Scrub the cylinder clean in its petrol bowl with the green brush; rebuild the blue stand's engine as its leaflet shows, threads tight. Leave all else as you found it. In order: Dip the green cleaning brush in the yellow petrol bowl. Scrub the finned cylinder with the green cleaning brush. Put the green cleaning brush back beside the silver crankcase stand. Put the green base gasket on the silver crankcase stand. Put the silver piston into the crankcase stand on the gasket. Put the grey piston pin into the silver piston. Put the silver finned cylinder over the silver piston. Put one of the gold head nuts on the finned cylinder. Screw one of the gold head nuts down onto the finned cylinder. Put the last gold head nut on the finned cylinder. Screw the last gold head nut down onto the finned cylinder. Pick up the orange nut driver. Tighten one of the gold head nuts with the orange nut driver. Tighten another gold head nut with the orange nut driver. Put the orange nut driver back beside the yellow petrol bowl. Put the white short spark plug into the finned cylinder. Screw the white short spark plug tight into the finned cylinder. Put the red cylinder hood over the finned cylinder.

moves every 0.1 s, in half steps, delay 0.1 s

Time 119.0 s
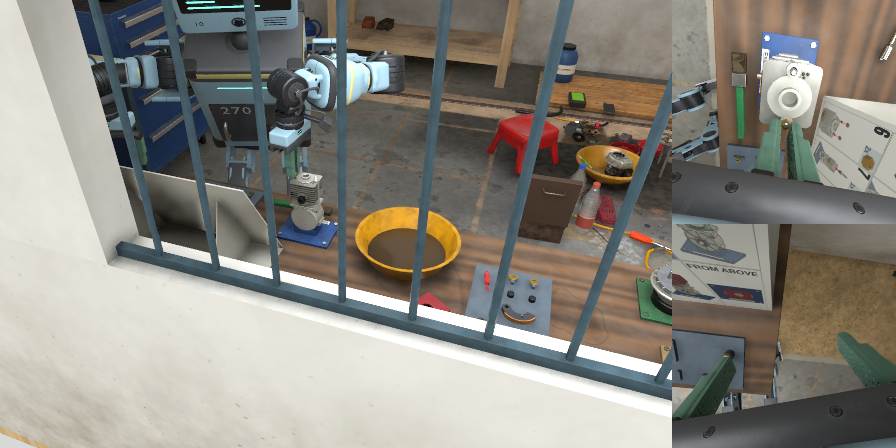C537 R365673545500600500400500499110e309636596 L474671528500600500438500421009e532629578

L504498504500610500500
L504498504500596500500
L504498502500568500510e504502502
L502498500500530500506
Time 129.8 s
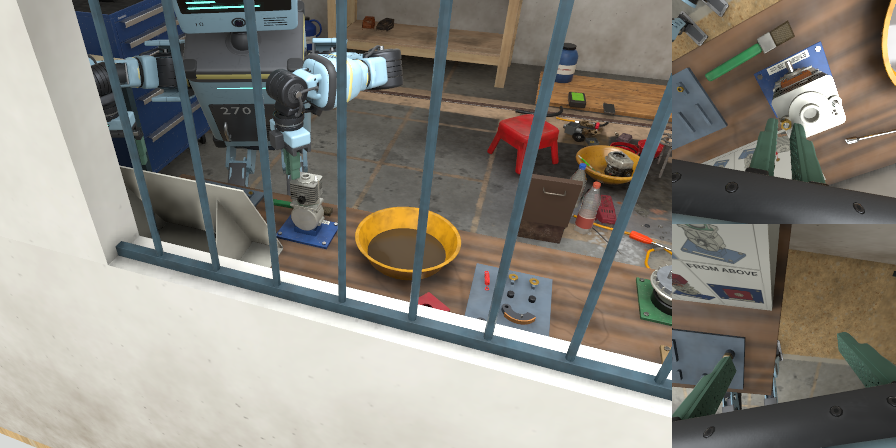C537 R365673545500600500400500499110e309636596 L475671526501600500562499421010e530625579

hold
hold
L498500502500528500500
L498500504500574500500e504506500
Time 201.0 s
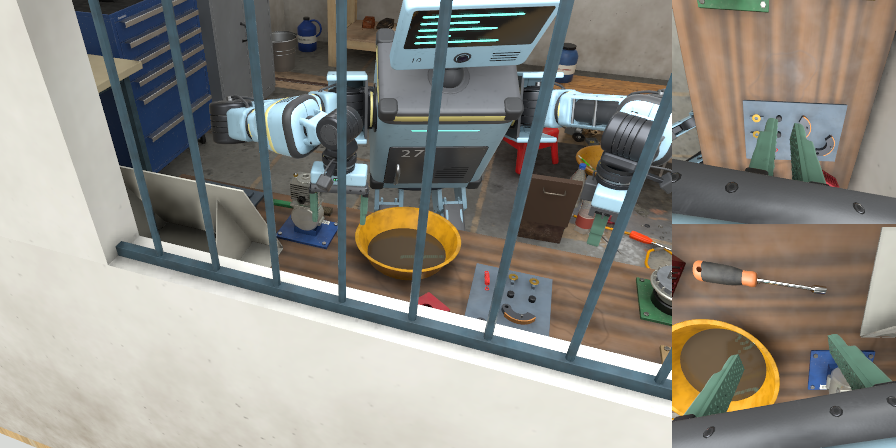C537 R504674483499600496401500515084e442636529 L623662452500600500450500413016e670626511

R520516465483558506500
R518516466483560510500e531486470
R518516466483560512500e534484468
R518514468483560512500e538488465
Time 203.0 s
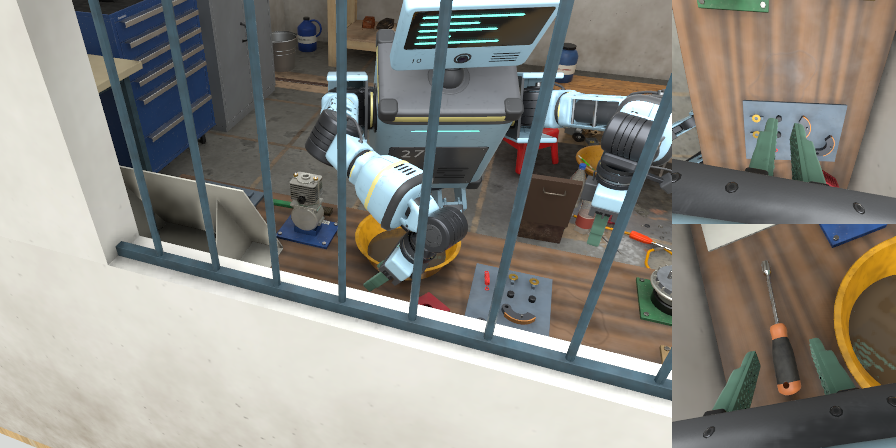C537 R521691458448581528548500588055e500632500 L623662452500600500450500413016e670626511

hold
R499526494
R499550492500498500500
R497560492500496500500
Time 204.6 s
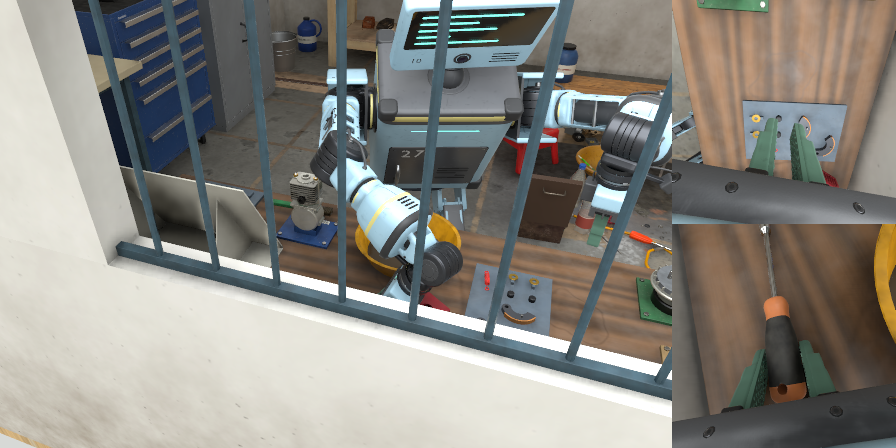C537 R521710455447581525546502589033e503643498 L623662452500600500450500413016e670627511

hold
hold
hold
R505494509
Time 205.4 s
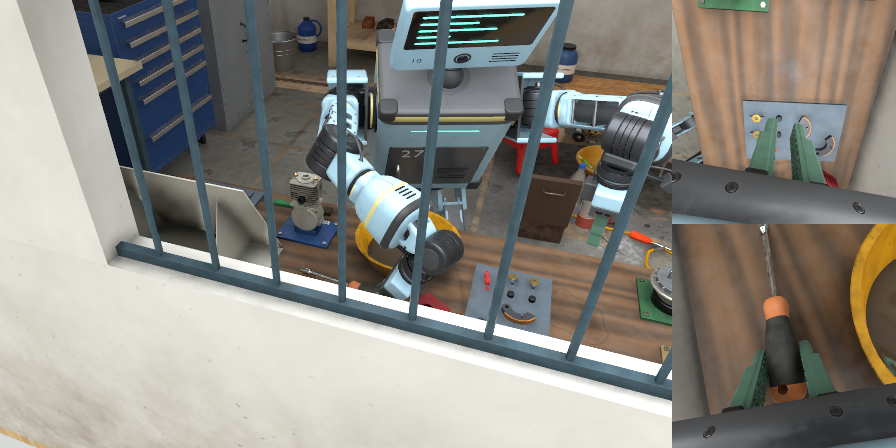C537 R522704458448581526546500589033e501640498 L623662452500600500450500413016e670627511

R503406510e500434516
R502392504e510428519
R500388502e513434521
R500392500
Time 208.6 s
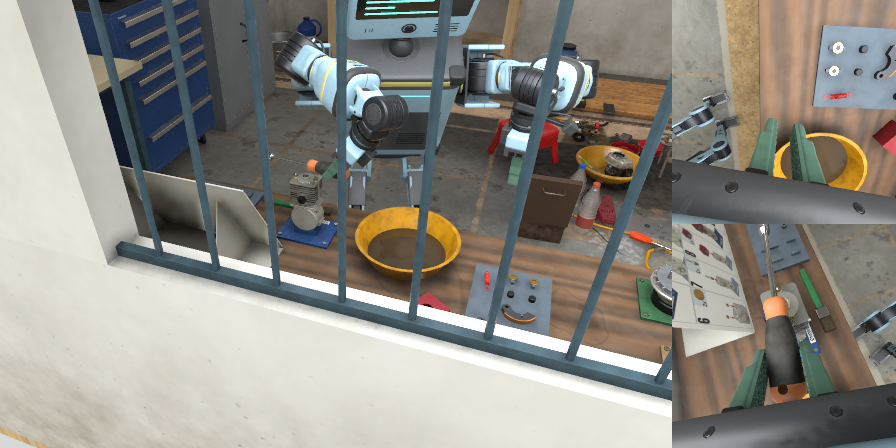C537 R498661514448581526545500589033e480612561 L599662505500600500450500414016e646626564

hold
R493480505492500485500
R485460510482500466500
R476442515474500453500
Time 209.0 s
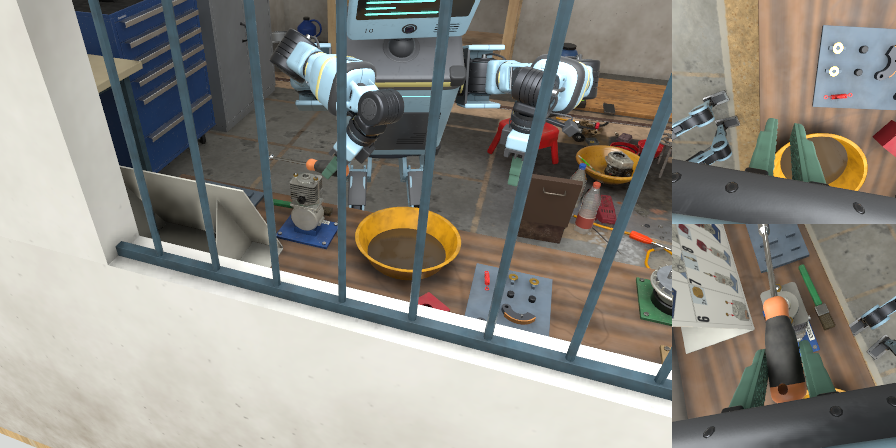C537 R497659514455586523545500589033e477610562 L599662505500600500450500414016e646626564

R476436515472500447500
R476430515471500443500e370490562
R476428515471500443500e372520555
R473426513471500443500e381544548
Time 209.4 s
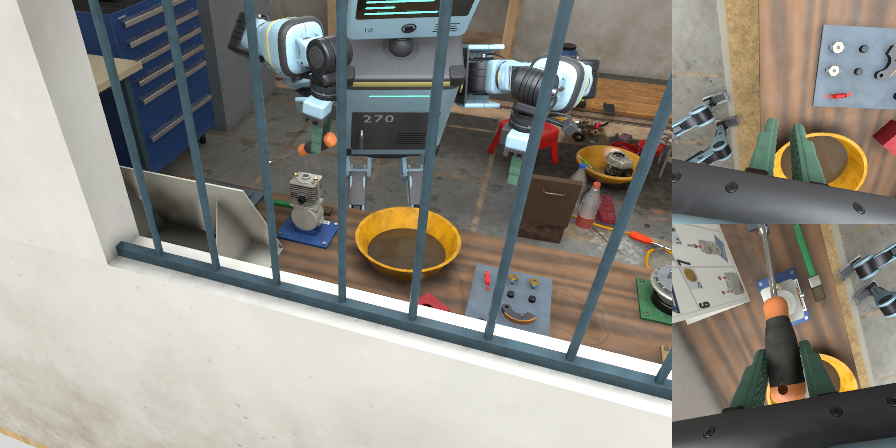C537 R492645517494600503544500590033e451604573 L599662505500600500450500414016e646626564

R473426513471500443500e394560543
R474426515471500443500e408570539
R472424515471500443500e420574538
R466434520471500443500e425576545
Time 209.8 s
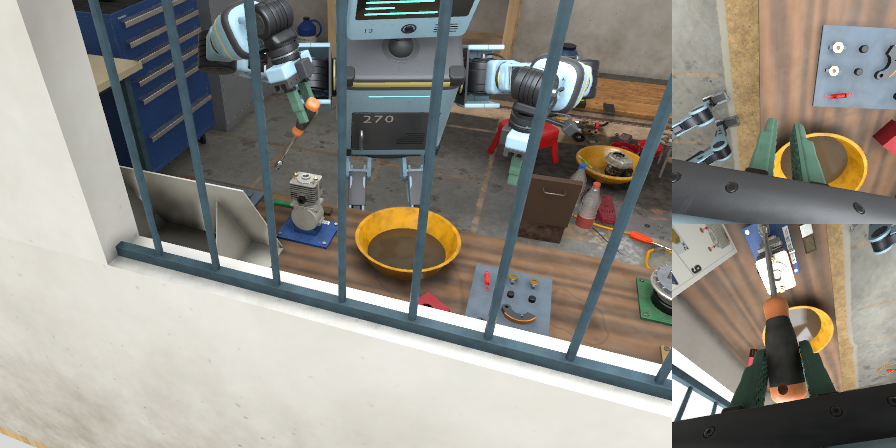C537 R487628520538591481544501590033e427615583 L599662505500600500450500414016e646626564

R460450523473500445500e429568561
R464482522479500456500
R472510519484498470500
R485516510492498483500
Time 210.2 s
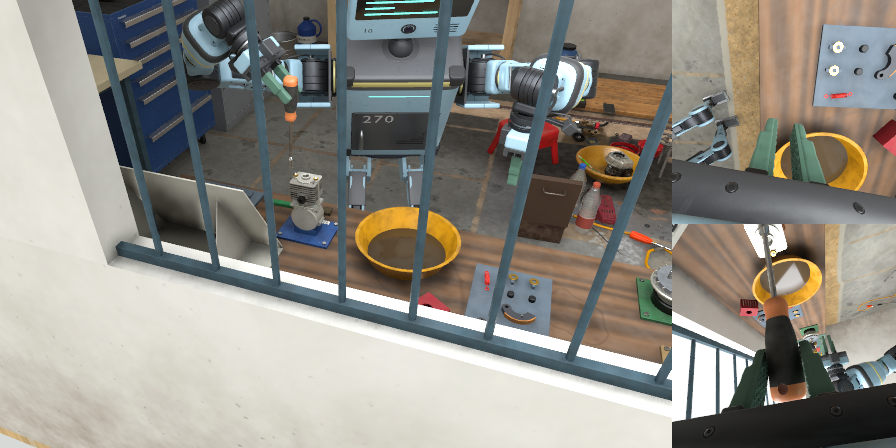C537 R479620525567566467544500590033e412630595 L599662505500600500450500414016e646627564

hold
R502500500
hold
R502500500500500502500
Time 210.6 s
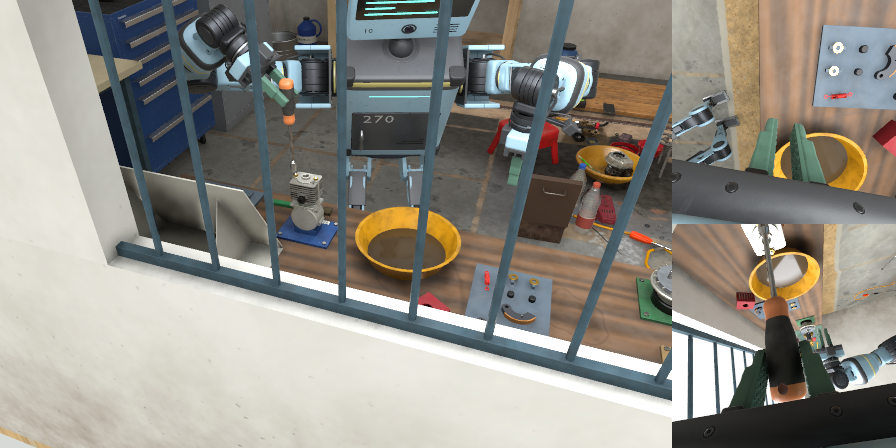C537 R478622526571562466543500590033e408635599 L599662505500600500450500414016e646626564

R513502494501500506500
R525504489501500510500
R527508489501500512500
R519510492501502510500
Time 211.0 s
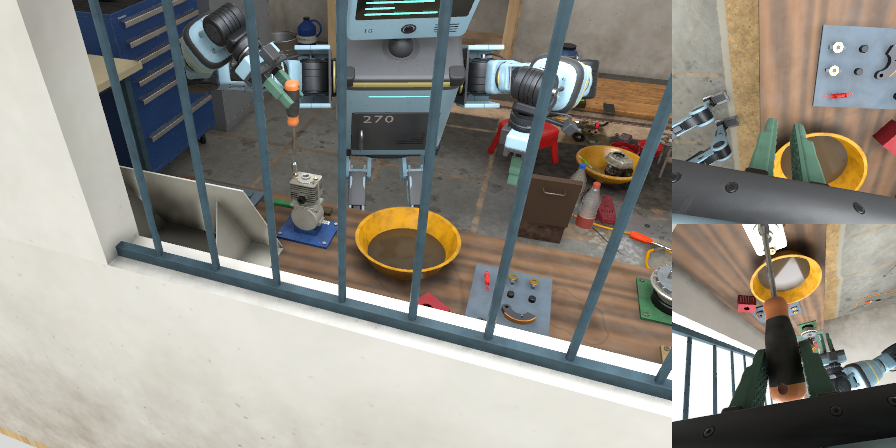C537 R482623524566567466543502590033e411632595 L599662505500600500450500414016e646626564

R508510497
R502512500
hold
hold
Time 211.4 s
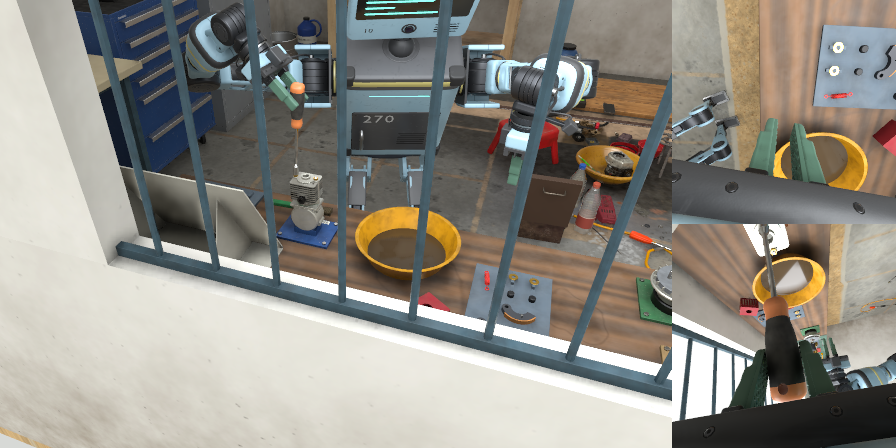C537 R483624524565568465544504590033e411632595 L599662505500600500450500414016e646626564

hold
R504506498504480500500
R508502499504462500500
R508500499504464500500
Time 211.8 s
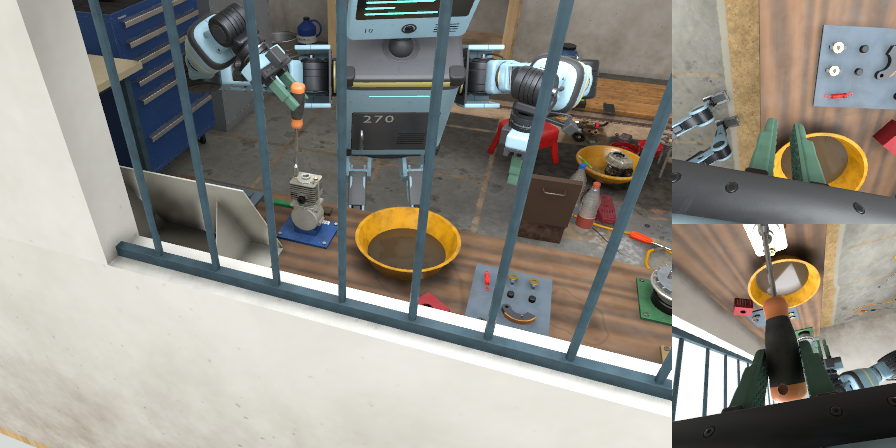C537 R484624524568568473535503594033e412632593 L599662505500600500450500414016e646627564

R506500501502476500500
R502500502502488500500
hold
R496500500
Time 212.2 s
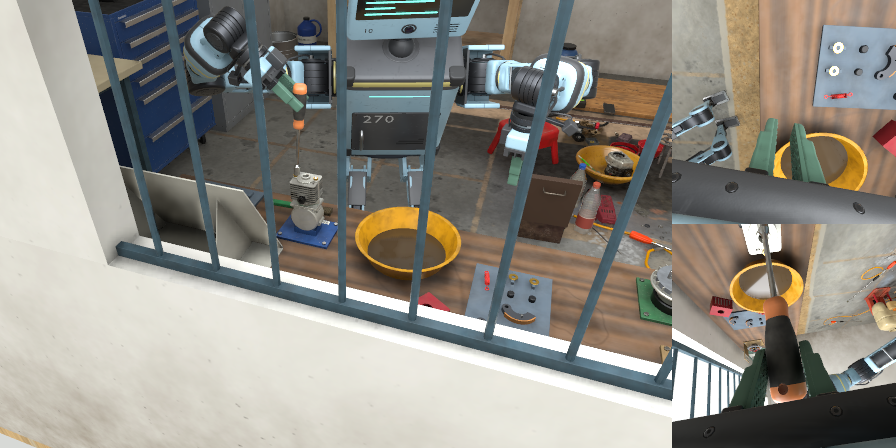C537 R485624524571569484520501598033e415632588 L599662505500600500450500414016e646626564

R492500501
R490500501
R490500501500500500500
R490500503
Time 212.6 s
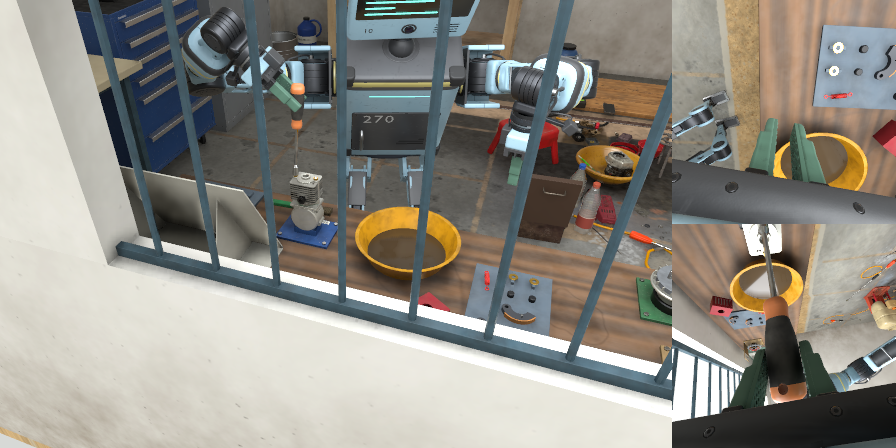C537 R483624524572568484520501598033e415632588 L599662505500600500450500414016e646626564

R490500503
R492500501500496502500
R492502497500494500500
R490502497500494498500
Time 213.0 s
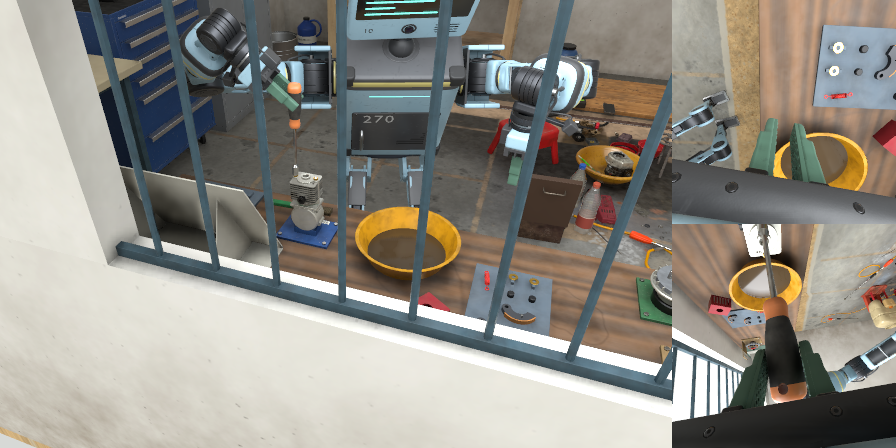C537 R482624524573567486519501598033e414633589 L599662505500600500450500414016e646626564

R488502501500498496500
R488504501499508494500e485502524
R488504501499514494500e483502526
R494506501500506496500
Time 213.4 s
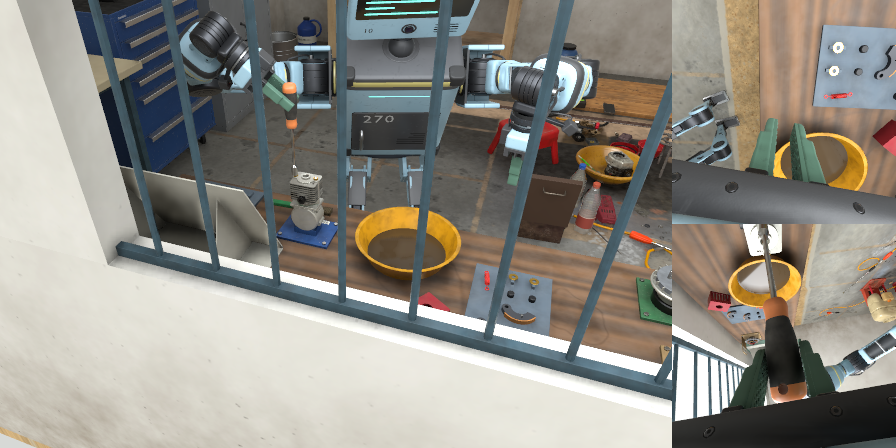C537 R479623524576563482522500597033e412634592 L599662505500600500450500414016e646626564

R500508500502496498500
R504510498
hold
hold
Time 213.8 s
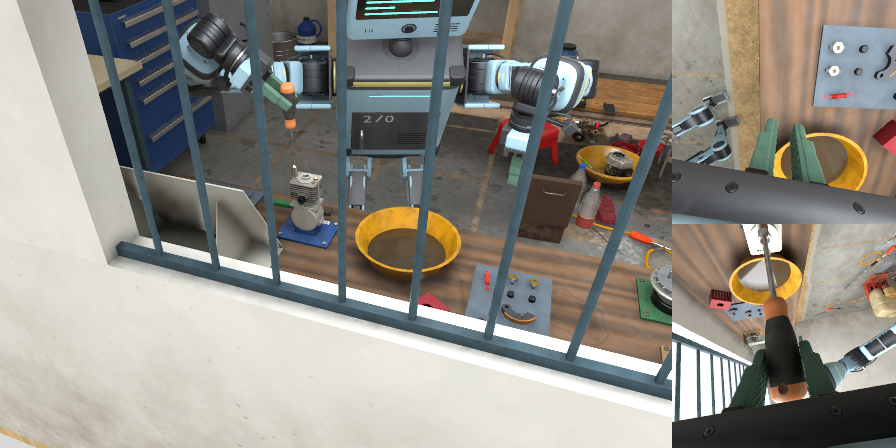C537 R479623524577562483521500598033e412634592 L599662505500600500450500414016e646626564

hold
R514506496503500506500
R524504497501500512500
R524504497501500512500
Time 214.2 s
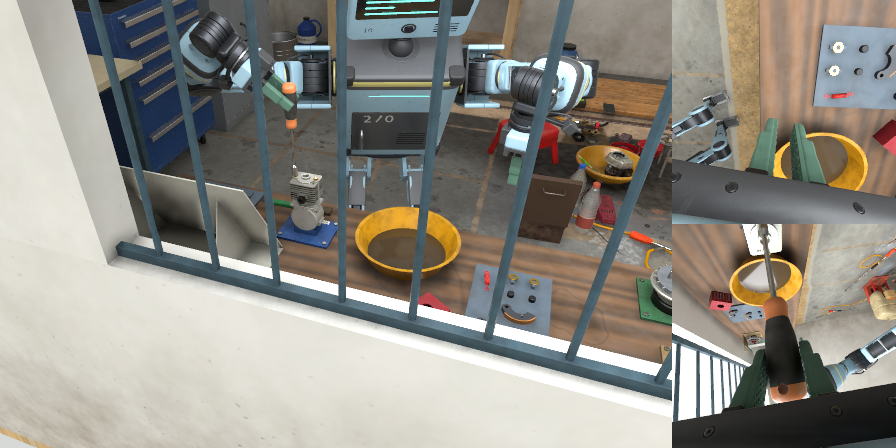C537 R480623524575564484521501598033e413634591 L599662505500600500450500414016e646626564

R518504498501500508500
hold
hold
hold
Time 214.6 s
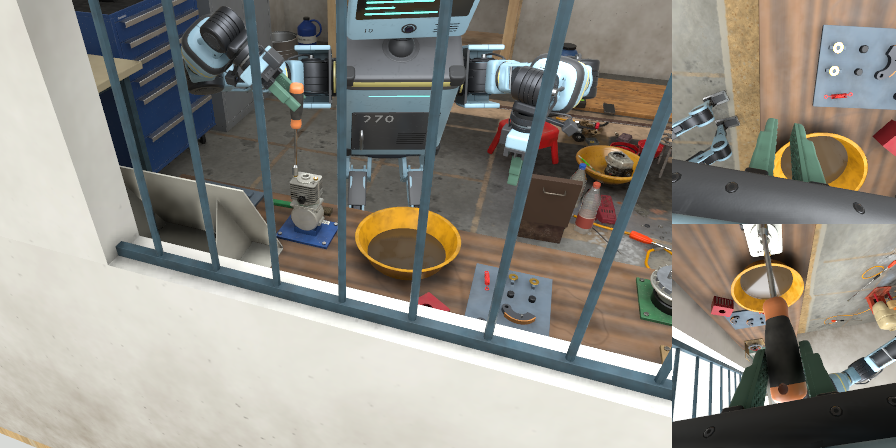C537 R483624524571568484521501598033e415632589 L599662505500600500450500414016e646626564

R506502501
R510500501
hold
R506500501
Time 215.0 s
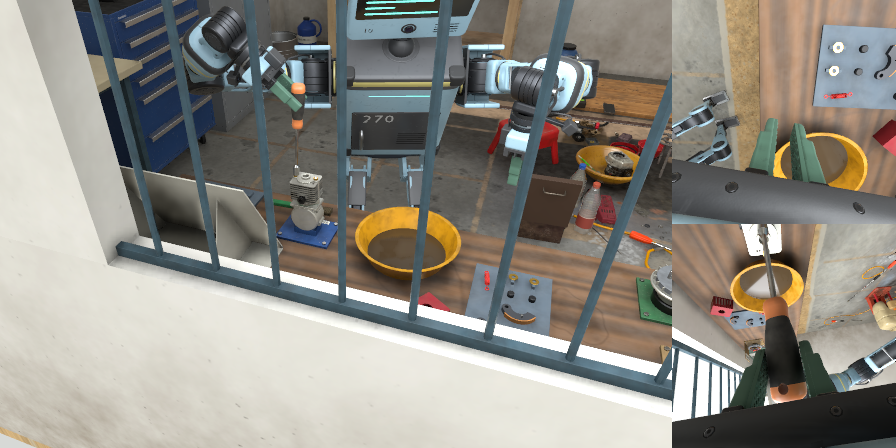C537 R484624524571569484521501598033e415631589 L599662505500600500450500414016e646626564

hold
R502500500
R498500498
R494500501
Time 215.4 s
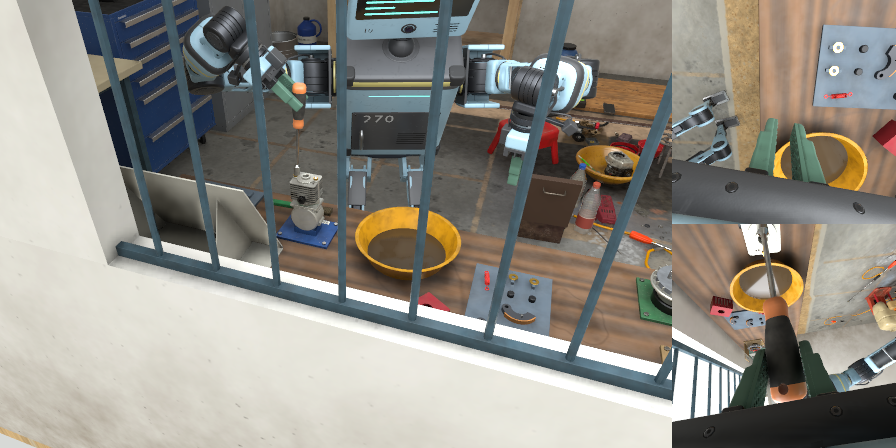C537 R484624524571569484521501598033e415631589 L599662505500600500450500414016e646626564

R490500501
R490500501
R492500499
R492502497500498502500
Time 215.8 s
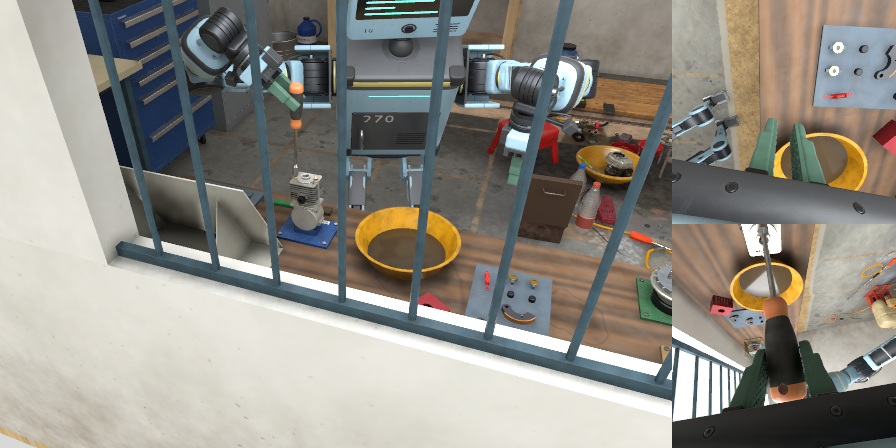C537 R482624524572567484521501598033e414632590 L599662505500600500450500414016e646626564

R492502501500496502500
R493502505500494502500
R490502503500494500500
R486502500500498496500
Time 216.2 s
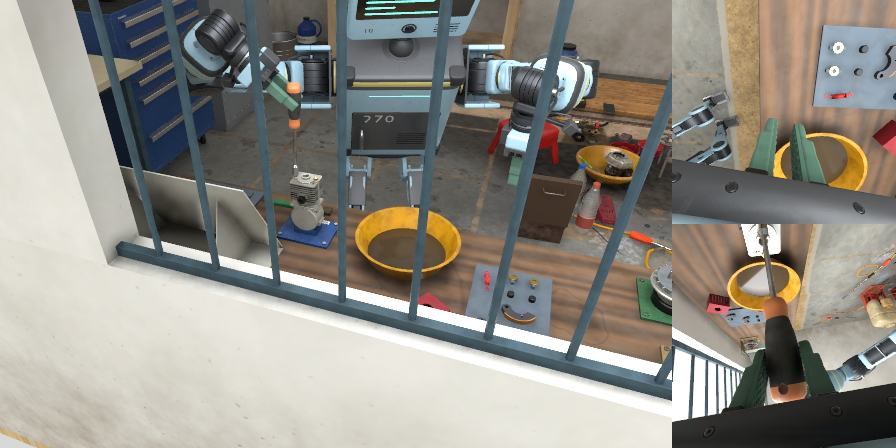C537 R481624525574566487517501599033e414633590 L599662505500600500450500414016e646626564

R486504500501508494500
R486504500500514496500
R492502501500506498500
R498502500500496500500
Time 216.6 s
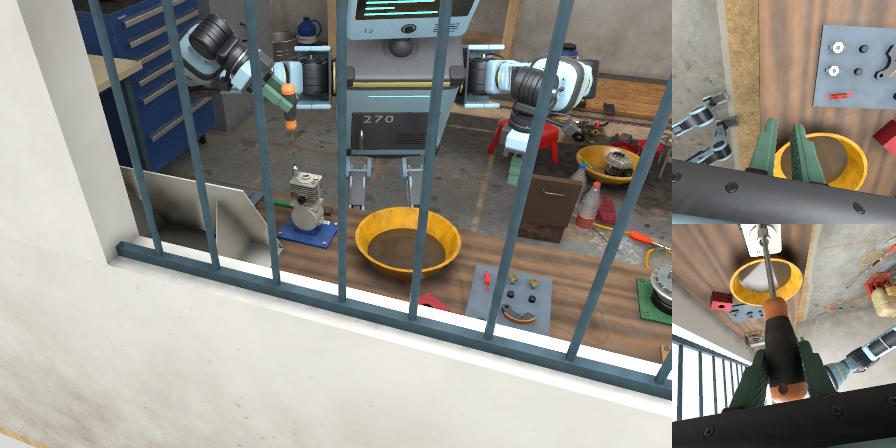C537 R479624524577562482523500597033e412635592 L599662505500600500450500414016e646626564

R502504500
hold
hold
R500502500500510500500
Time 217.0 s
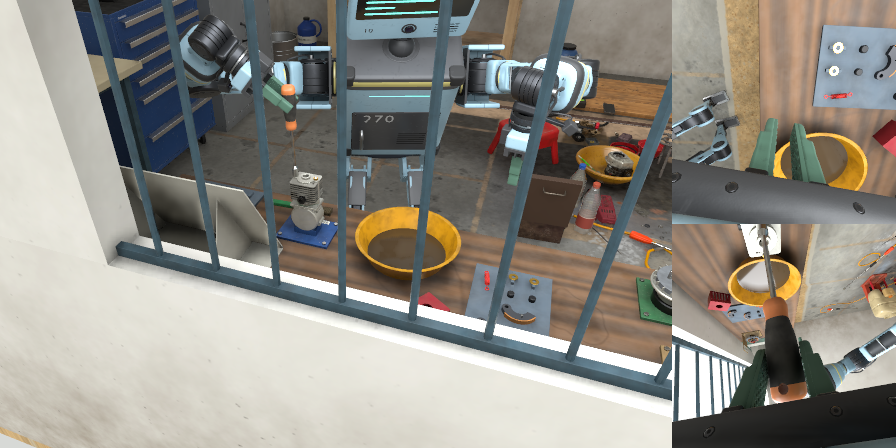C537 R479625525577562484521500598033e412635592 L599662505500600500450500414016e646626564

R500502498500522500500
R500502498500534500500
R500502498500542500500
R498502496500546502500
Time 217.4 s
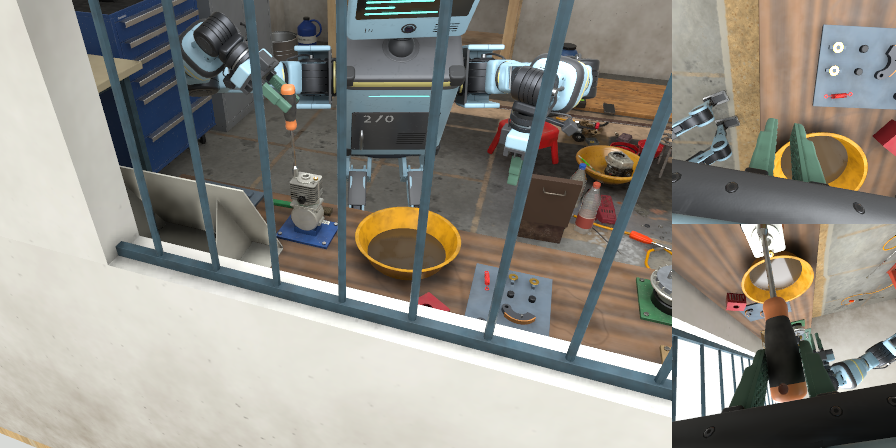C537 R479625525571562467542500591033e408636598 L599662505500600500450500414016e646626564

R498502496500550502500
R496502496500552502500e490488531
R496502496500554500500
R494502497500554500500e501492506
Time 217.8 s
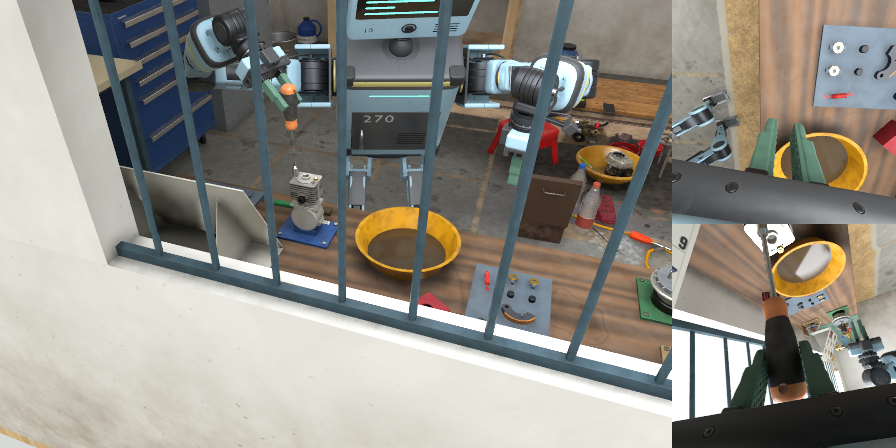C537 R479624524558562447568500573033e406635603 L599662505500600500450500414016e646626564

R494502497500554502500
R494502497500552502500e508494483
R494502497500550502500
R494502499500548502500
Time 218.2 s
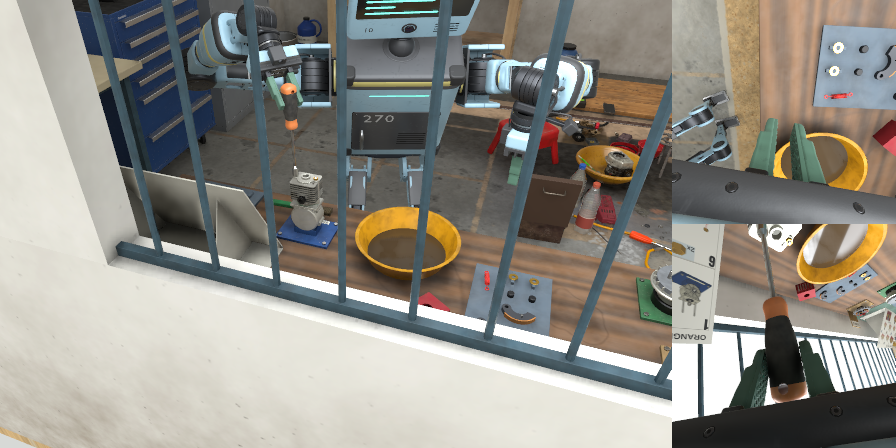C537 R478625524536562430589500545033e407634603 L599662505500600500450500414016e646626564

R494502499500546502500
R494500499500542502500e519484470
R494500499500540500500
R494500499498534500500
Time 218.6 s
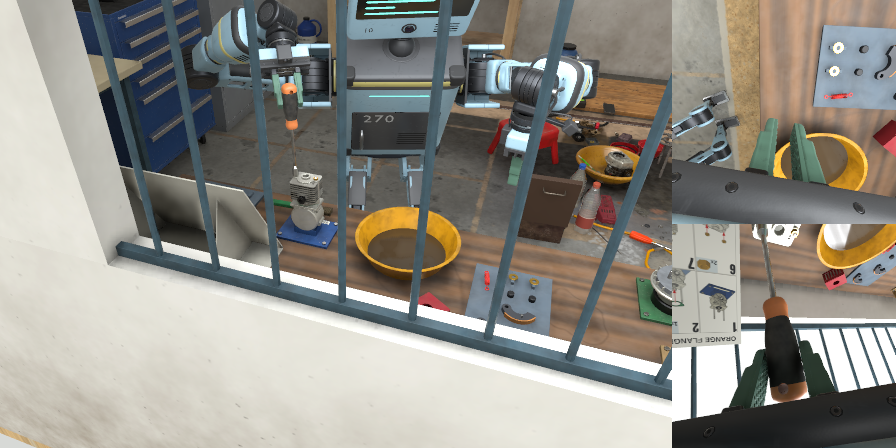C537 R478625524515562423598500519033e410631598 L599662505500600500450500414016e646626564

R494500501498526502500
R494500501498518502500
hold
R496500498
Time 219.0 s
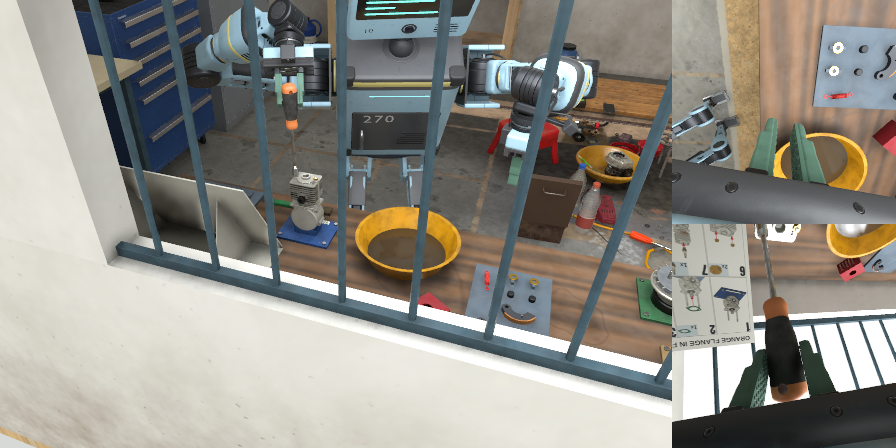C537 R478625525506562422600499507033e412628595 L599662505500600500450500414016e646626564

hold
R496500498500504502500
R496498498500494502500
R498496498500484502500
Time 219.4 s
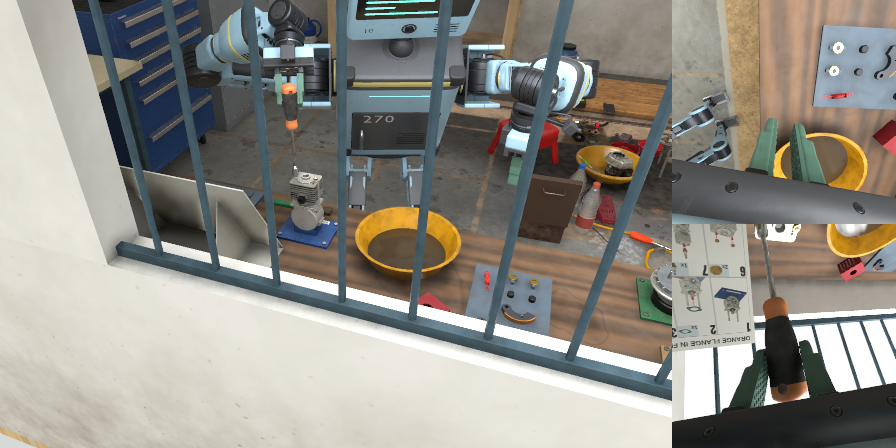C537 R477625524507562422600499508033e412629595 L599662505500600500450500414016e646626564

R498484500498486502500
R502474500498490502500
R513476494498478504500
R525486491500460502500
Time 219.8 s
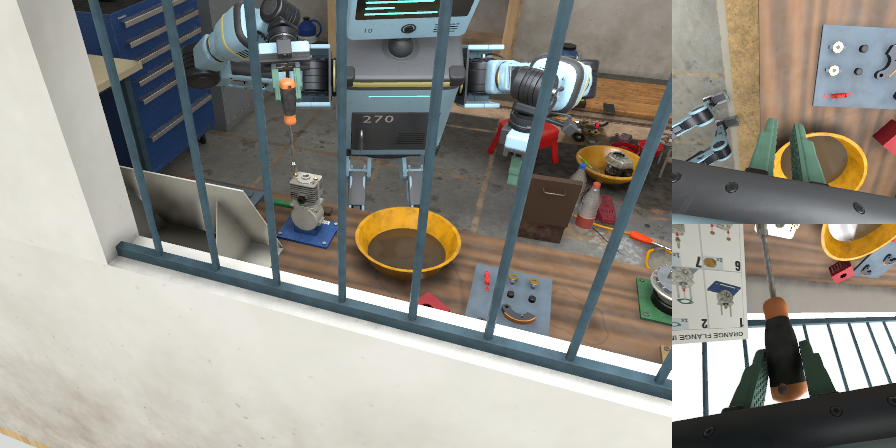C537 R478621524514562423599500517033e411629596 L599662505500600500450500414016e646626564

R529494489500448500500
R531494488500440498500
R533494490500438498500
R533494492500436498500
